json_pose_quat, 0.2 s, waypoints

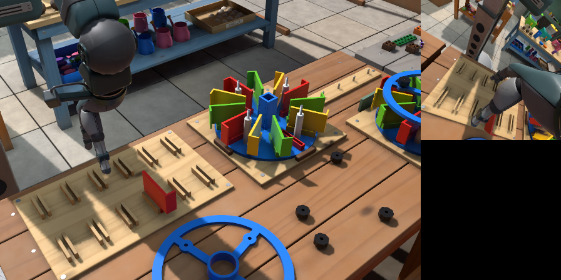R 87 -529 158, -12 -25 -96, 9 96 -26, 96, tips 16 -10 124, 21 103 125, 4 104 125. Base. Camera -63 -1135 680, 41 65 -64, 85 -53 0
{"arm": {"position": [0.087, -0.529, 0.158], "rotation": [0.051, -0.054, -0.989, 0.130], "gripper": 0.096, "thumb": [0.016, -0.010, 0.124], "index": [0.021, 0.103, 0.125], "middle": [0.004, 0.104, 0.125]}, "base": [0.000, 0.000, 0.000]}

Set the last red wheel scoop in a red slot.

{"arm": {"position": [0.086, -0.529, 0.159], "thumb": [0.015, -0.010, 0.124]}}
